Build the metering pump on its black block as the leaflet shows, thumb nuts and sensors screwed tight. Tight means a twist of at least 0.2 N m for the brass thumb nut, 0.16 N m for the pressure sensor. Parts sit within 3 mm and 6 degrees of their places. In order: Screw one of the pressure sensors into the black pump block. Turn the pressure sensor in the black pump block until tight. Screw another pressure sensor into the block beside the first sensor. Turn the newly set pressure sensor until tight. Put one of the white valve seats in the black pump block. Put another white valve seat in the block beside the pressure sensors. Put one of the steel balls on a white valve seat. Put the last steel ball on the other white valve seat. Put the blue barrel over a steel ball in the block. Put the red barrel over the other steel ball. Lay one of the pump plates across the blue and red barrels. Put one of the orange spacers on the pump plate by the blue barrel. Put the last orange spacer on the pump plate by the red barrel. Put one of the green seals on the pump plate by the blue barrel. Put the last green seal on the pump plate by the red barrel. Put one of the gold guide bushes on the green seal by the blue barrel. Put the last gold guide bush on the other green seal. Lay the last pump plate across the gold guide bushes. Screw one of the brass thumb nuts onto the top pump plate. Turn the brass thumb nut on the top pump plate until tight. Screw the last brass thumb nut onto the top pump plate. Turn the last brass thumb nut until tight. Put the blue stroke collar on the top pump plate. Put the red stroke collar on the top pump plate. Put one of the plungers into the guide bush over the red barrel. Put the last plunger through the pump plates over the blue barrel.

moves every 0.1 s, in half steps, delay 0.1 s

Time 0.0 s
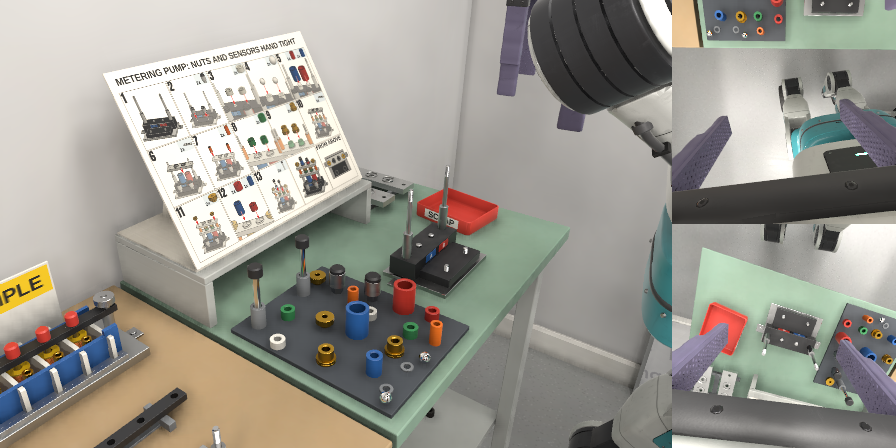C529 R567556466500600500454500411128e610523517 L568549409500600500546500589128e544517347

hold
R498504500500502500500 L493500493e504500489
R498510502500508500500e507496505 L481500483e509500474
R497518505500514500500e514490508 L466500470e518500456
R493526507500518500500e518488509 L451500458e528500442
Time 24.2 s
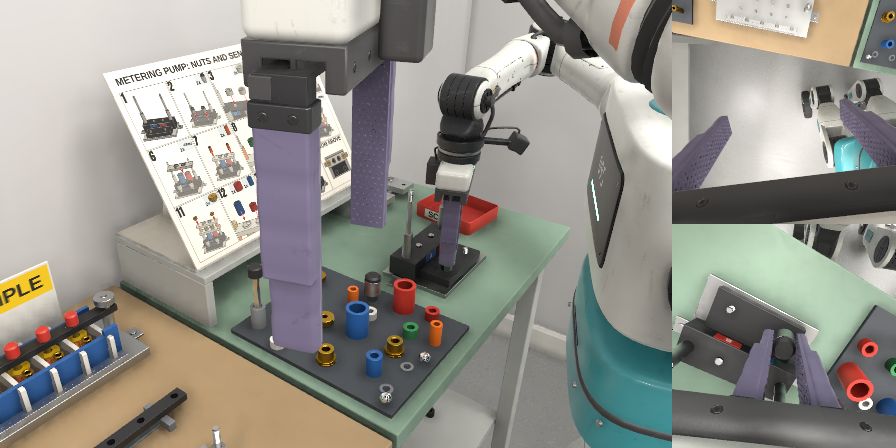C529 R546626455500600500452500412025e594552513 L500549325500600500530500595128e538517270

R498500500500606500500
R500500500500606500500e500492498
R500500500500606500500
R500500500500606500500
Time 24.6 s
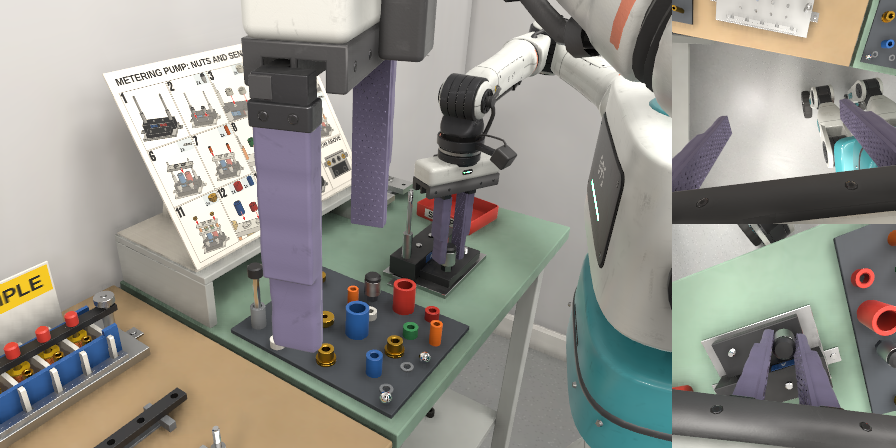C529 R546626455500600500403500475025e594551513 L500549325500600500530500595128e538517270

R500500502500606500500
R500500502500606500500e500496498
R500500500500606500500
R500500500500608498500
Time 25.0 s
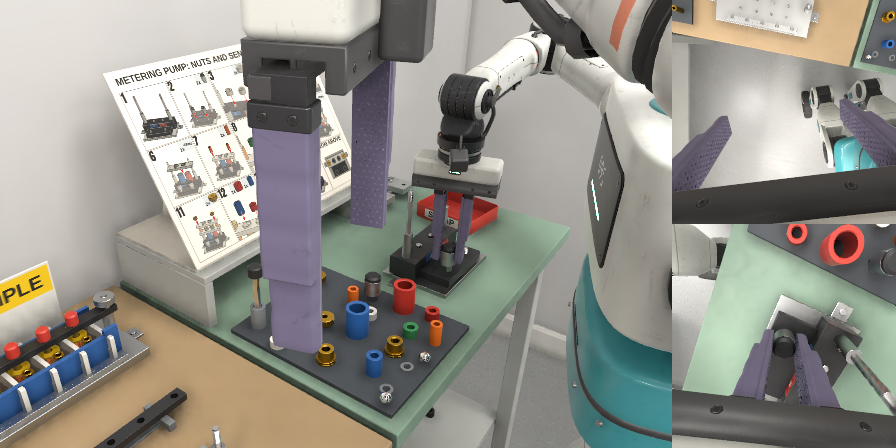C529 R546626455500600500416500554025e594551513 L500549325500600500530500595128e538517270

R500500500500608498500e498494498
R500500500500606500500
R500500500500606500500
R500500500500606500500e500496500
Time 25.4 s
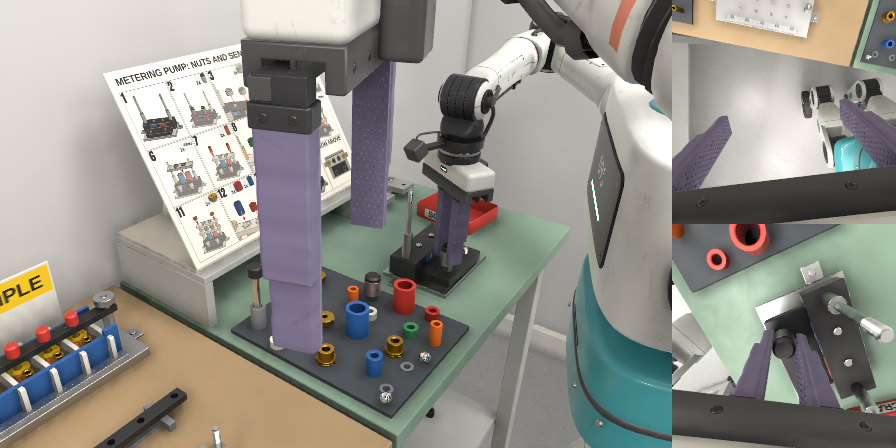C529 R546626455500600500482500598025e594550513 L500549325500600500530500595128e538517270

R500500500500606500500
R500500500500606500500
R500500500500606500500e500496500
R500500500500606500500
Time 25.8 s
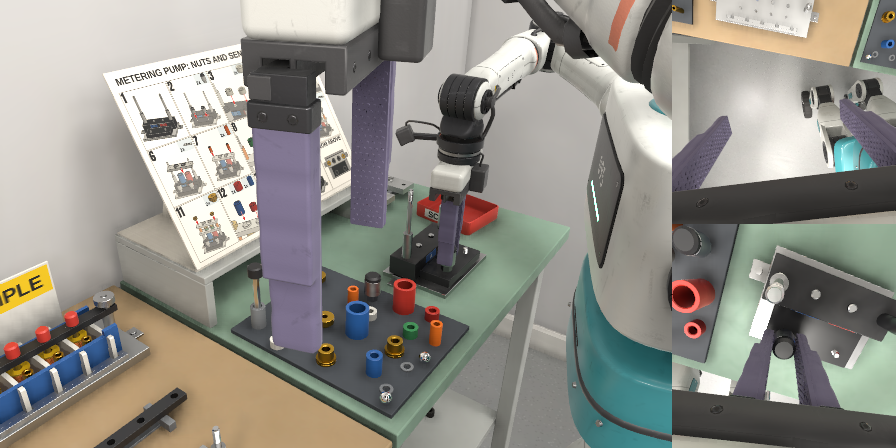C529 R546626456500600500560500580025e594550513 L500549325500600500530500595128e538517270

R500500500500606500500
R500500500500606500500e502492500
R500500500500606500500
R500500500500606500500
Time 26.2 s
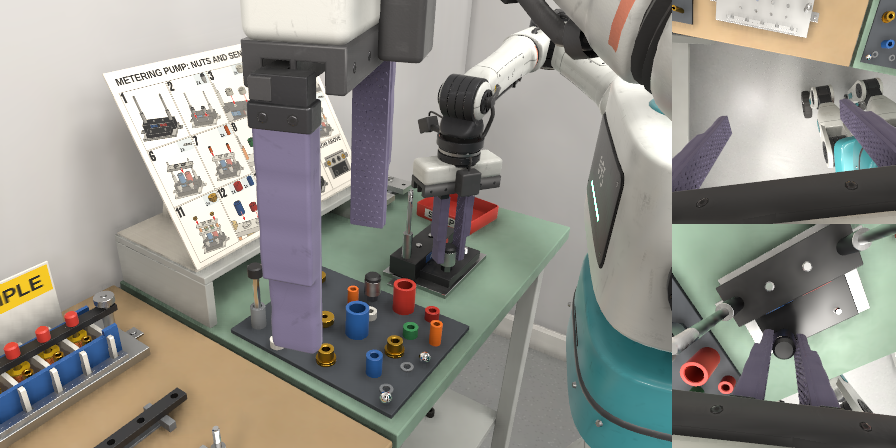C529 R546626456500600500599500512025e594549512 L500549325500600500530500595128e538517270

R500500500500600500514
R500500500500562500509
hold
hold
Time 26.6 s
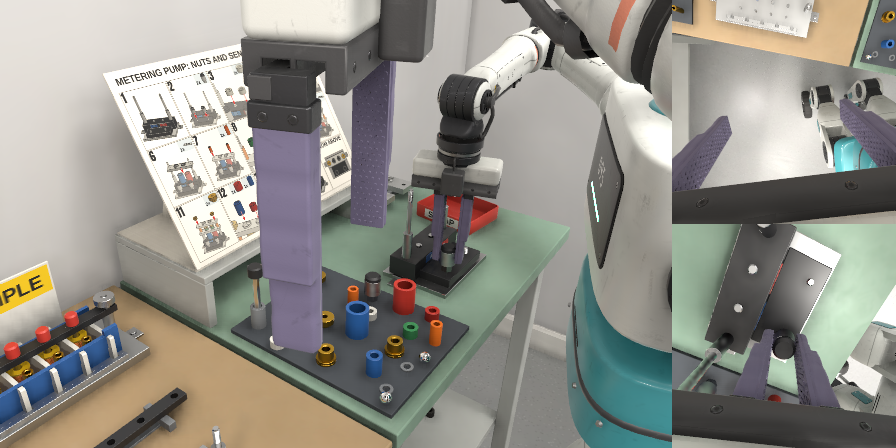C529 R546626456500600500593500464028e594549512 L500549325500600500530500595128e538517270

hold
hold
R500500500500492500500
R500500500500454500500e500496500
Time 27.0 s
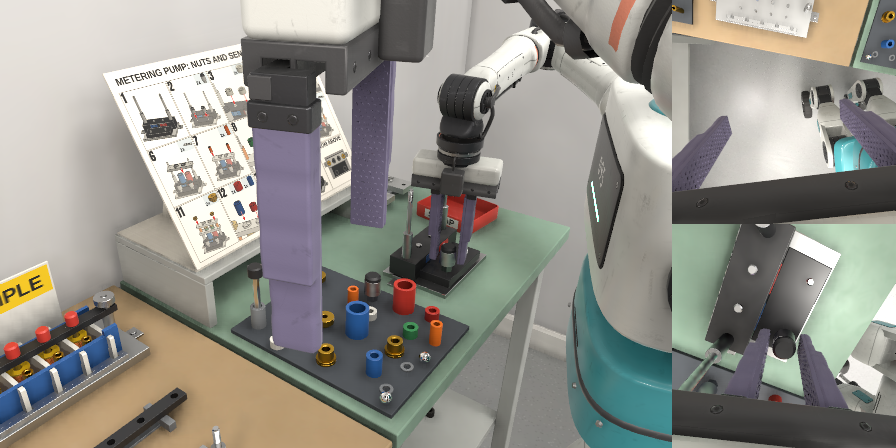C529 R546626456500600500594500467034e594549512 L500549325500600500530500595128e538517270

R500500500500416500500
R500500500500398500500
R500500500500394500500e500502500
R500500500500394500500
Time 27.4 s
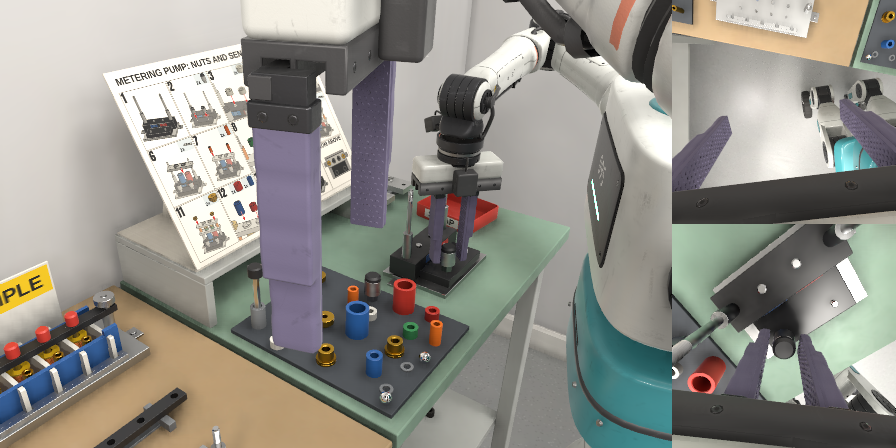C529 R546626456500600500596500528034e594549512 L500549325500600500530500595128e538517270

R500500500500394500500
R500500500500394500500e502498502
R500500500498394500500
R500500500500394500500
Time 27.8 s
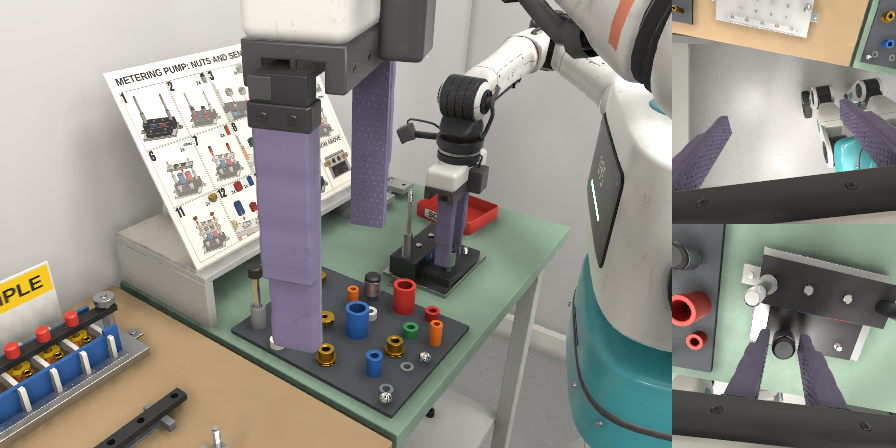C529 R546626455500600500536500593034e594549513 L500549325500600500530500595128e538517270

R500500500500394500500
R500500500500394500500e500500500
R500500500500394500500
R500500500500394500500
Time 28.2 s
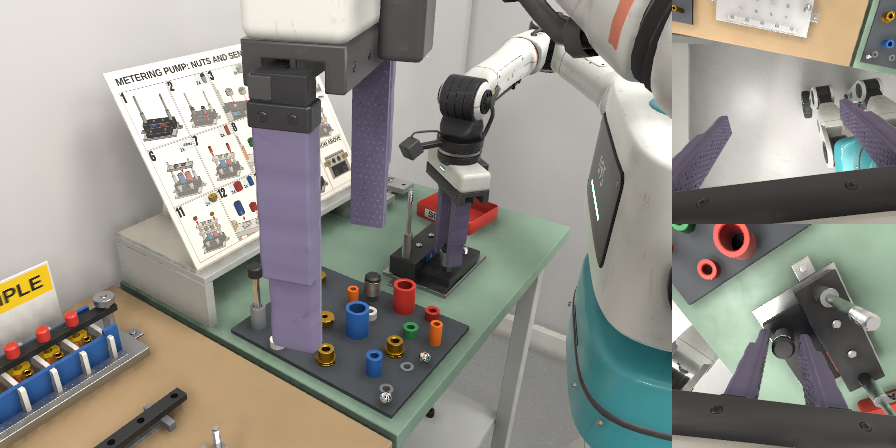C529 R546626456500600500456500590034e594550513 L500549325500600500530500595128e538517270

R500500500500394500500
R500500500500394500500e502500502
R500500500500394498500
R500500500500394498500
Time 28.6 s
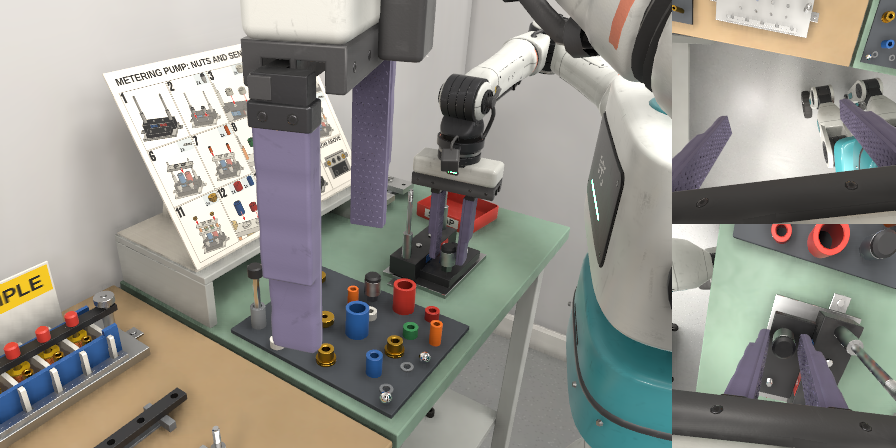C529 R546626456500600500404500529034e594551513 L500549325500600500530500595128e538517270

R500500500500394500500e502502502
R500500500500394500500
R500500500500394500500
R500500500500394500500e502500502
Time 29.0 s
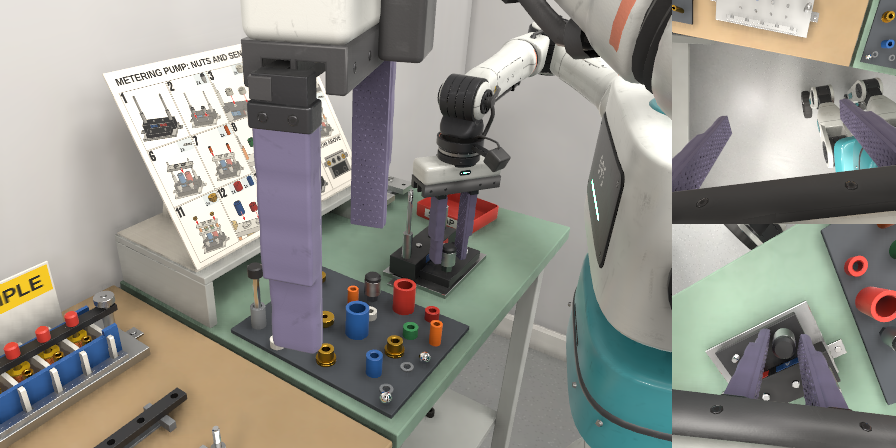C529 R546626456500600500413500450034e594552513 L500549325500600500530500595128e538517270

R500500500500394500500
R500500500500396500500
R500500500500396500500e500502500
R500500500500394500500
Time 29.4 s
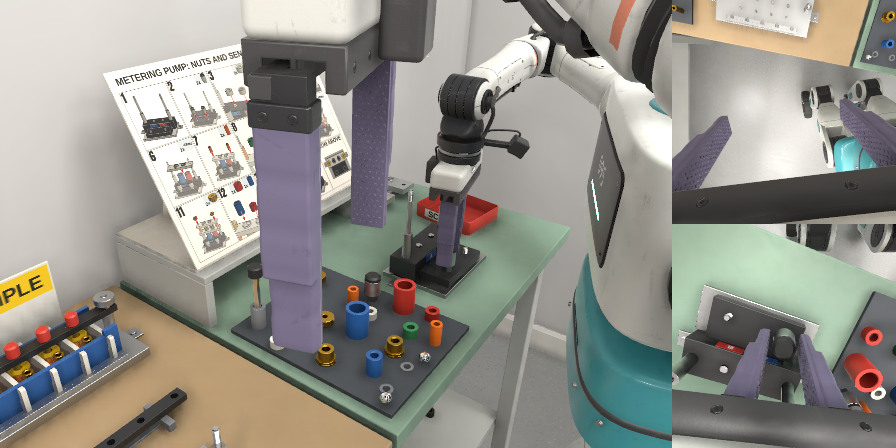C529 R546626456500600500476500403034e594552513 L500549325500600500530500595128e538517270

R500500500500394500500
R500500500500394500500e497496496
R498500500500400500500
R500500500500440500500
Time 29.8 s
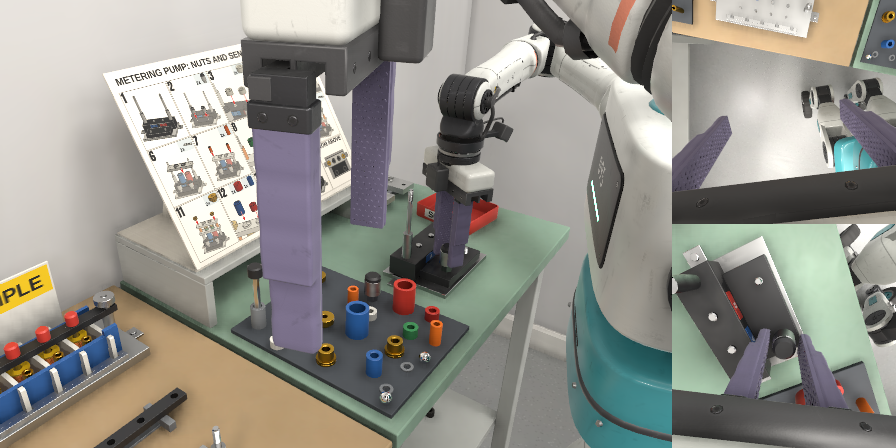C529 R546626455500600500553500415034e594552513 L500549325500600500530500595128e538517270

R502500500500480500500
R500500500
R500500500500500500466
hold
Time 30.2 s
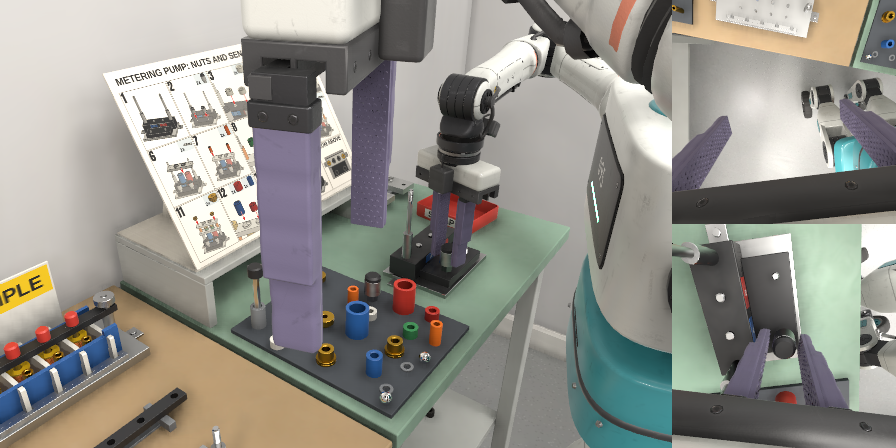C529 R546626455500600500561500421034e594552513 L500549325500600500530500595128e538517270

hold
hold
hold
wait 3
R500500500500546500500
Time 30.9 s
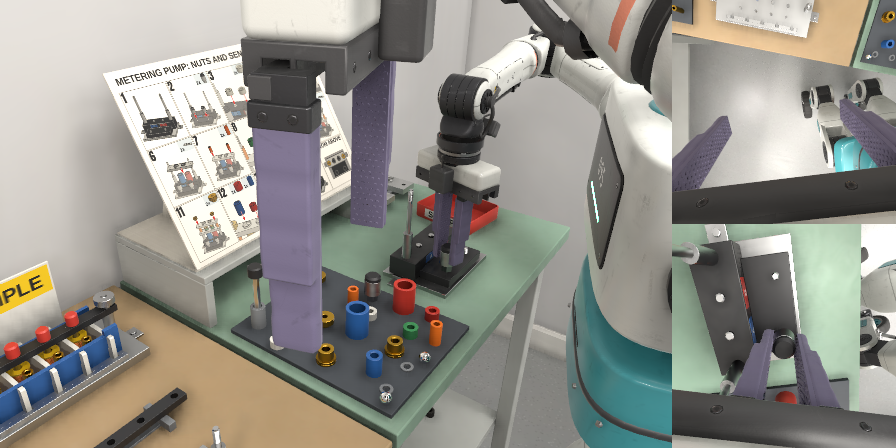C529 R546626455500600500561500421025e594552513 L500549325500600500530500595128e538517270

R500500500500592500500
R500500500500604500500e498496498
R500500500500606500500
R500500500500606500500
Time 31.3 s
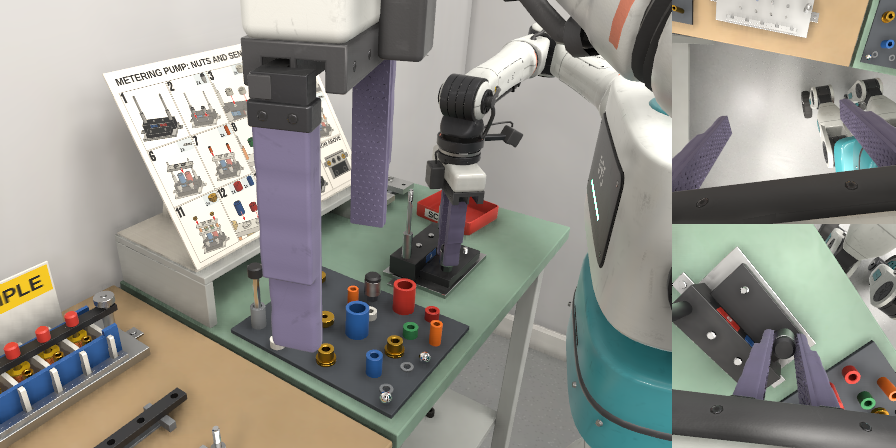C529 R546626455500600500490500401025e594552513 L500549325500600500530500595128e538517270

R500500500500606500500e500494498
R500500500500606500500
R500500500500606500500
R500500500500606500500
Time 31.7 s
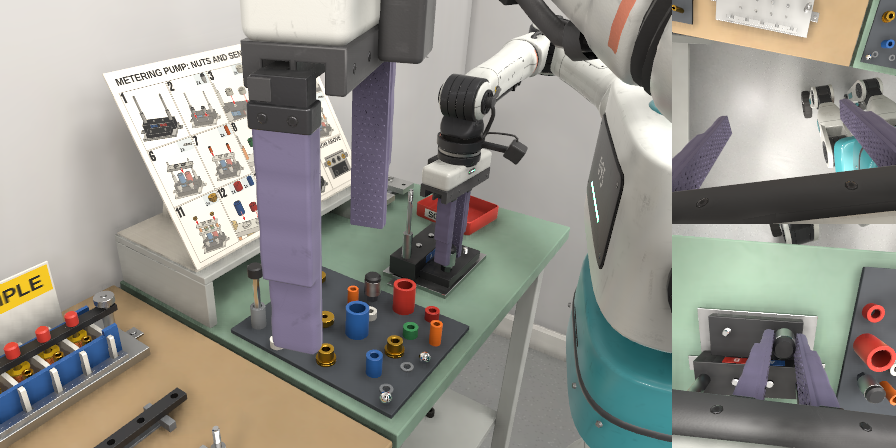C529 R546626456500600500421500439025e594552513 L500549325500600500530500595128e538517270

R500500500500606500500e500494500
R500500500500606500500
R500500500500606500500
R500500500500606500500e500496500
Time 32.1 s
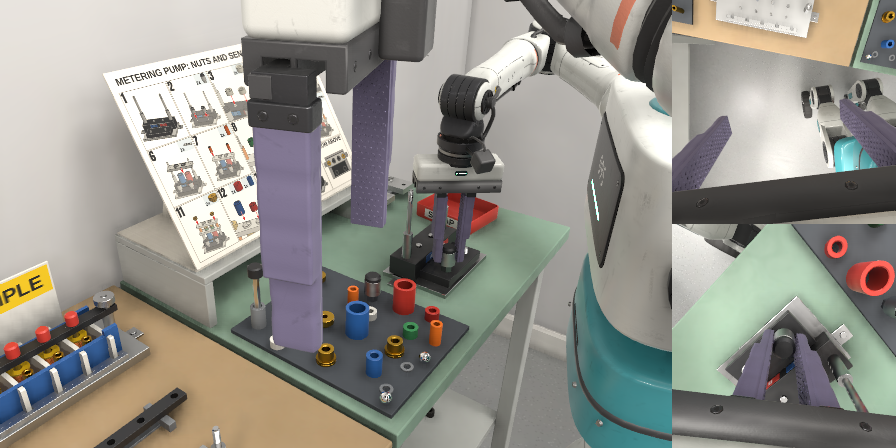C529 R546626456500600500401500516025e594551513 L500549325500600500530500595128e538517270

R500500500500606500500
R500500500500606500500
R500500500500606500500e500498500
R500500500500606500500
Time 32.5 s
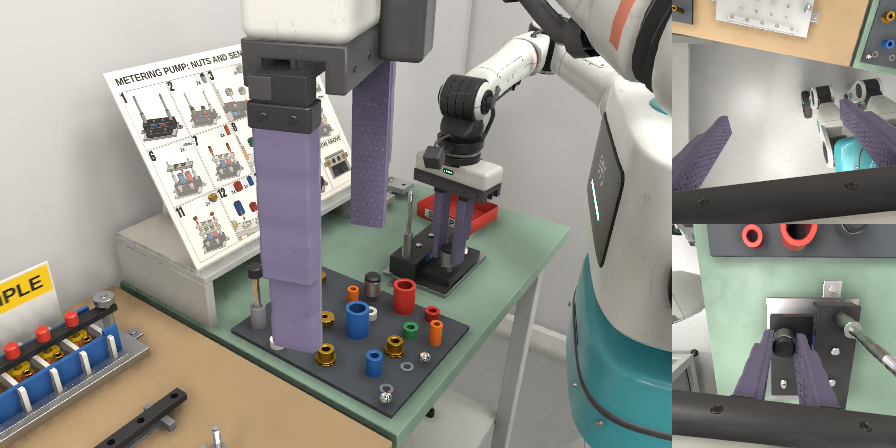C529 R546626456500600500436500577025e594551513 L500549325500600500530500595128e538517270

R500500500500606500500e502492500
R500500500500606500500
R500500500500606500500
R500500500500606500500
